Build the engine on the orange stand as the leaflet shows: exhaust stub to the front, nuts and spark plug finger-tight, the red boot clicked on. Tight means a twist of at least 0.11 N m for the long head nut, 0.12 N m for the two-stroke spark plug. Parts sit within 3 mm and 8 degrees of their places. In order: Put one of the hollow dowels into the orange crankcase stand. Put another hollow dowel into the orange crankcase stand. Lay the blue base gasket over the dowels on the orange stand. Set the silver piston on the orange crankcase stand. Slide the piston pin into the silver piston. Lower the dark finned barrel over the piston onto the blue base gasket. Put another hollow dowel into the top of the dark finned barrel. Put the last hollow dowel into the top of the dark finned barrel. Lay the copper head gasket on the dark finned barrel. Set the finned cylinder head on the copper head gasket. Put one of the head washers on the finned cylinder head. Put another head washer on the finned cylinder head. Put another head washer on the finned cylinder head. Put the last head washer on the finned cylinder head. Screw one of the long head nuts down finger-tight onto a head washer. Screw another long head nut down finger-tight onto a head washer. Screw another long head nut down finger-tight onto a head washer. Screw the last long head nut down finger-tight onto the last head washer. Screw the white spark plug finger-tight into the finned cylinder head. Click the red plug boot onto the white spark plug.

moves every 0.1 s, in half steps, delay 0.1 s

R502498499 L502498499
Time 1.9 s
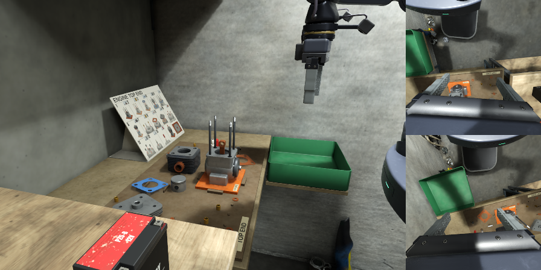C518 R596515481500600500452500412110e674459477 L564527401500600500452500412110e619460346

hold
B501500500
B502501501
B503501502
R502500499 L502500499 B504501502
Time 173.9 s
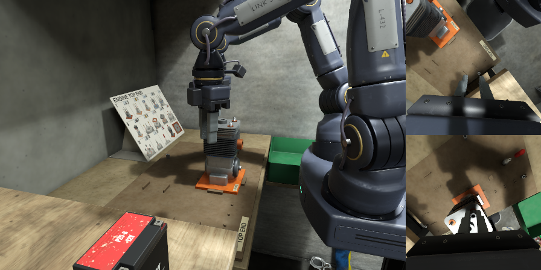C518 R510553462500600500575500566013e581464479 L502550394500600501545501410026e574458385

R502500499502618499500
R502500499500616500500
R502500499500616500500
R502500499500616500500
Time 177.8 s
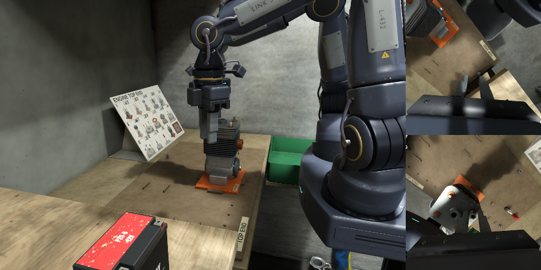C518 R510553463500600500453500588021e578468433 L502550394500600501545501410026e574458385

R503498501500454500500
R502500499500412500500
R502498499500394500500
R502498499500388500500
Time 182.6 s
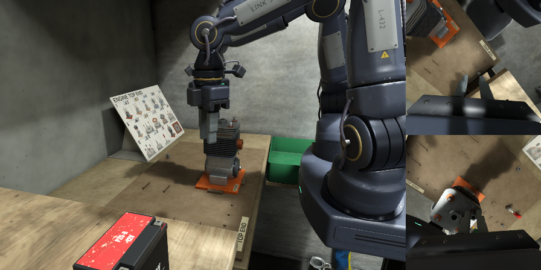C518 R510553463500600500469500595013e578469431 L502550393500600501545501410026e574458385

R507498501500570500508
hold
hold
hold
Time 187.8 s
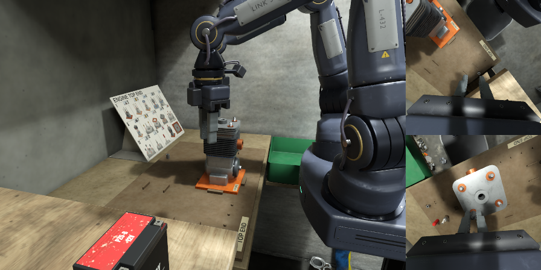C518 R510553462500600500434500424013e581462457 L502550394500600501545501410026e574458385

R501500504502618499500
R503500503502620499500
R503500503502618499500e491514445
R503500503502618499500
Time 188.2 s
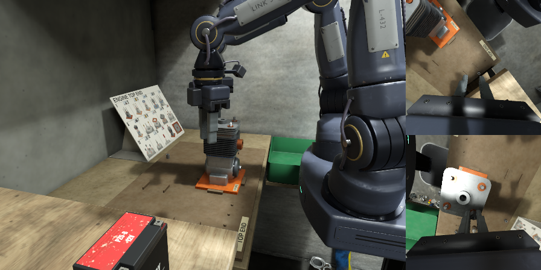C518 R510553462500600500401500516013e580464444 L502550393500600501545501410026e574458385

R503500503502618499500
R503500503502620499500
R503500503502620499500
R505500502502618499500e484532444
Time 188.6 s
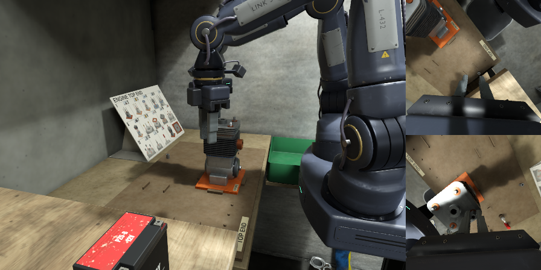C518 R510553462500600500441500581013e579467435 L502550393500600501545501410026e574458385

R505500502502618499500
R505500502500608500510e479540444
R504500500500568500508
hold
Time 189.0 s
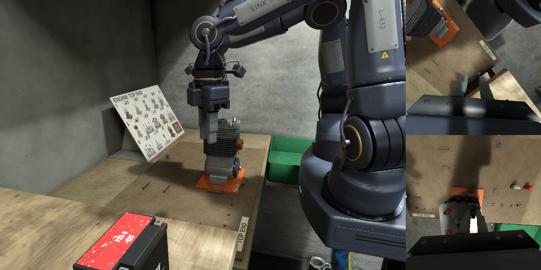C518 R510554463499600500524500597013e575474424 L502550394500600501545501410026e574458385

hold
hold
hold
hold
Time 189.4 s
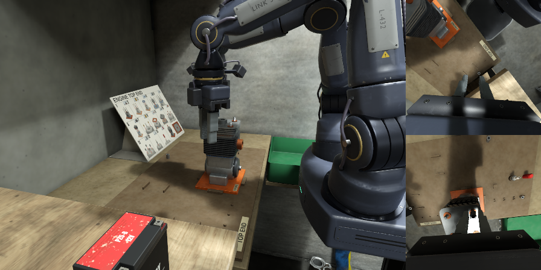C518 R510554463500600500533500594021e575476422 L502550394500600501545501410026e574458385

hold
R503498501
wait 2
R503500501500452500500
R503500501500404500500
R503498501500388500500
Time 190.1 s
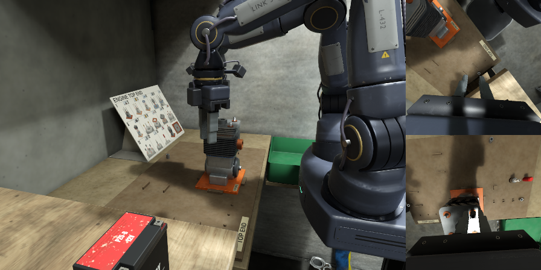C518 R510554463500600500519500598021e575474424 L502550393500600501545501410026e574458385

R502498499500386500500e511474543
R502498499500382500500
R502498499500382500500
R503498501500382500500
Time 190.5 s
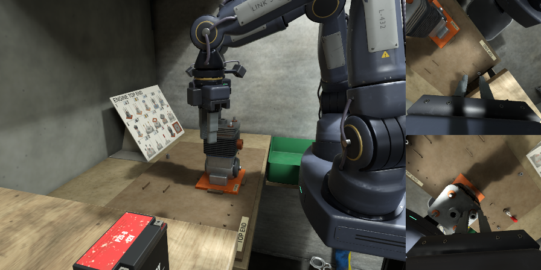C518 R510554463500600500439500579021e578468433 L502550394500600501545501410026e574458385

R502498499500384500500
R502498499500386500500
R502498499500384500500
R503500501500386500500e504492542
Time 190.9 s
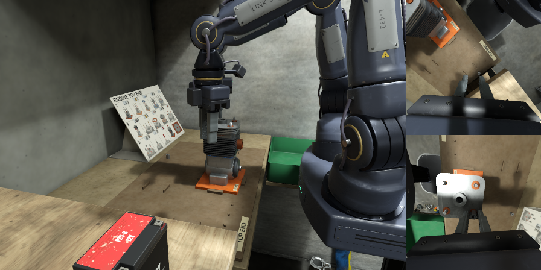C518 R510554463500600500400500503021e580464445 L502550394500600501545501410026e574458385

R503500501500384500500
R502498499500386500500
R502498499500386500500
R502498499500384500500
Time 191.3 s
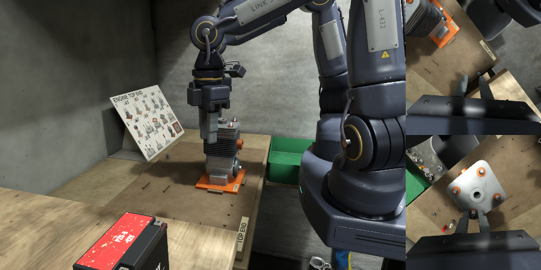C518 R510554463500600500433500426021e581462455 L502550394500600501545501410026e574458385

R504498499500384500500
R504498499500384500500e499502530
R503498501500384500500
R502500499500382500500
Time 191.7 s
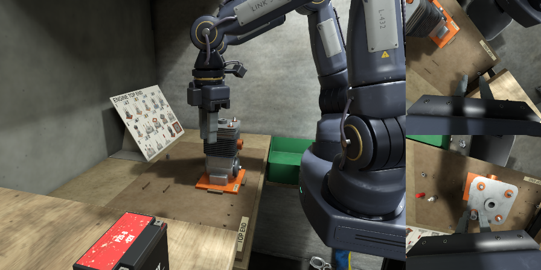C518 R510554463500600500513500401021e582462463 L502550394500600501545501410026e574458385

R502500499500382500500
R502498499502382499500
R502498499502384499500
R502500499500386500500
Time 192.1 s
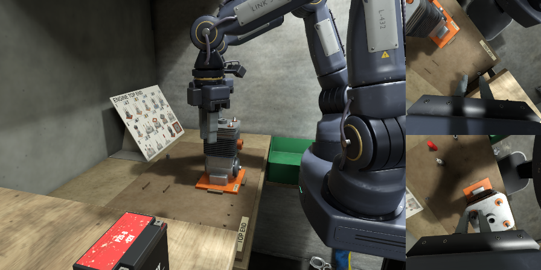C518 R510554463500600500585500448021e582463471 L502550394500600501545501410026e574458385

R502500499500394500479e497504520
R503498501500432500500
R502498499500474500500
R502498499
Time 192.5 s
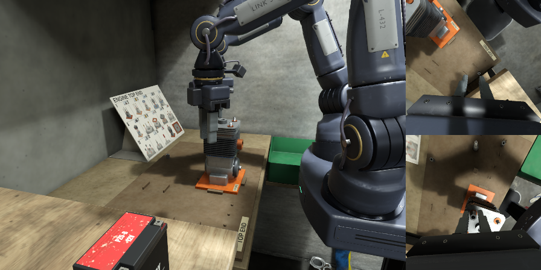C518 R510554463500600500599500517021e581463475 L502550394499600501545501410026e574458385

hold
hold
R504498499500508500500
R504498499500550500500
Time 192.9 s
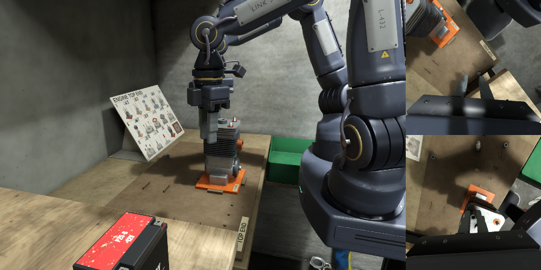C518 R510554463500600500598500518013e581463475 L502550394500600501545501410026e574458385

R504498499500594500500
R504498499500614500500
R502498499500614500500e500496468
R502498499500618500500
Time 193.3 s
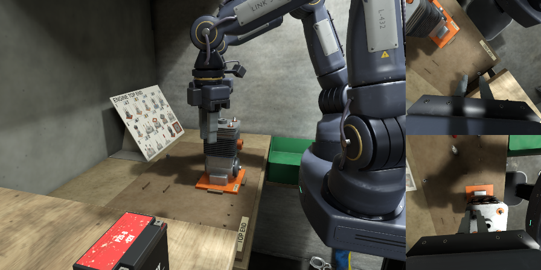C518 R510554463500600500587500451013e581462470 L502550394500600501545501410026e574458385

R502498499501616502500
R502498499501618502500
R500498500500616500500
R500498500500616500500e497500460
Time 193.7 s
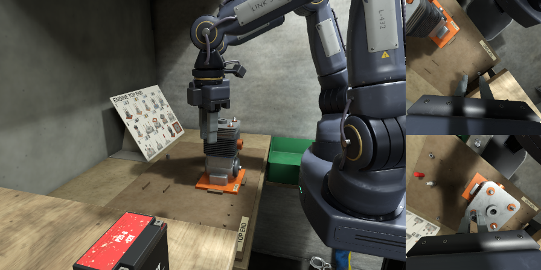C518 R510554463500600500519500402013e581462463 L502550394500600501545501410026e574458385

R501498502501618502500
R501498502501616502500
R501498502501618502500
R501498502503618501500
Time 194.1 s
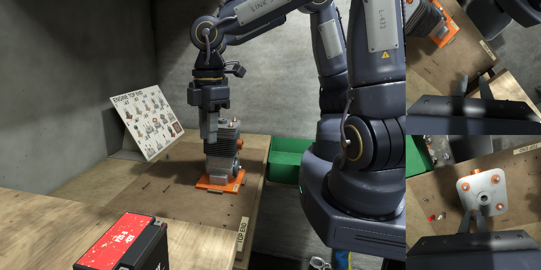C518 R510554462500600500445500416013e581462457 L502550393500600501545501410026e574458385

R501498504502618499500e492508449
R501498504500618500500
R501498504502616499500
R503498503502618499500
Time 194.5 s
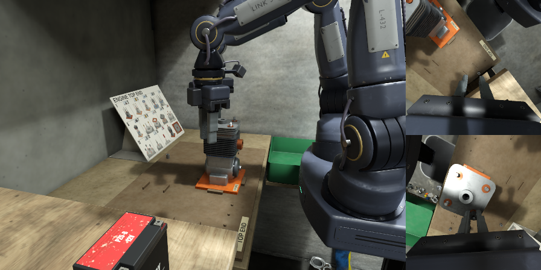C518 R510554462500600499400500500013e580464444 L502550393500600501545501410026e574458385

R503498503502616499500
R503498503502616499500e488522442
R503498503502616499500
R505498502502618499500
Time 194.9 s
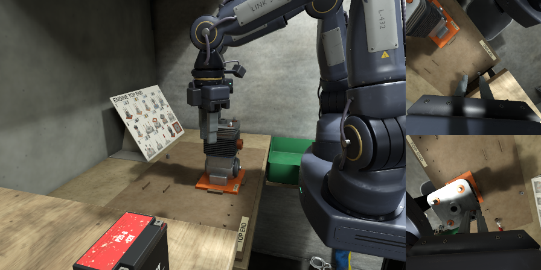C518 R510554462500600499436500577013e578468433 L502550393500600501545501410026e574458385

R505498502502618499500
R505498502502618499500
R505498502502610499510e478544444
R504498500500568500508
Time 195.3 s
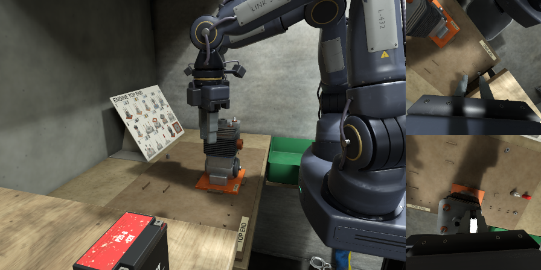C518 R510554463499600500508500600013e576473425 L502550394500600501545501410026e574458385

hold
hold
hold
R503500501
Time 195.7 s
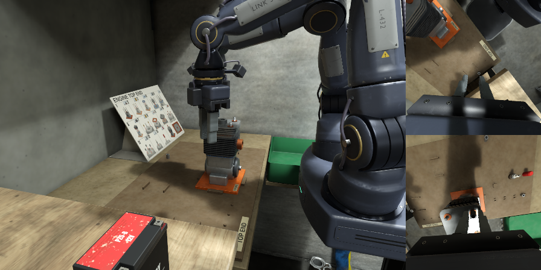C518 R510554463499600500538500593021e574477420 L502550394499600501544501410026e574458385

hold
hold
R503500501502452499500
R503500501502404499500e508476531
R502498499499386498500
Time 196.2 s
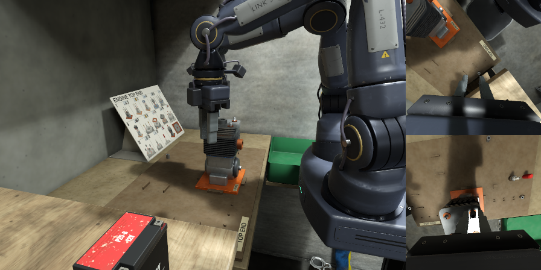C518 R510554463500600501524499597021e575476422 L502550393500600501545501410026e574458385

R502498499500384500500
R503498501500386500500
R504498500500384500500
R502498499500382500500
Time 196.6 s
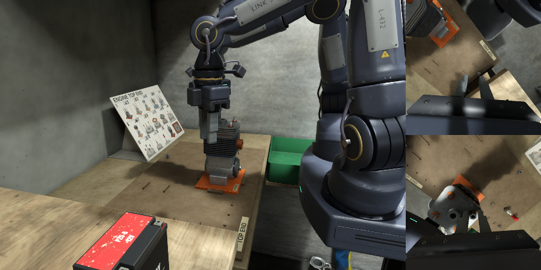C518 R510554463500600501442500582021e577469432 L502550394500600501545501410026e574458385

R502498499500382500500e509482548
R502498499499384498500
R503498501499384498500
R503498501500384500500
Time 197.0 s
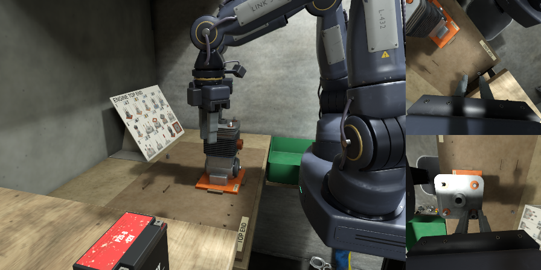C518 R510554463500600501400500508021e580465443 L502550394500600501545501410026e574458385

R502498499500384500500
R502500499500386500500
R502500499500384500500e501496540
R502498499500384500500
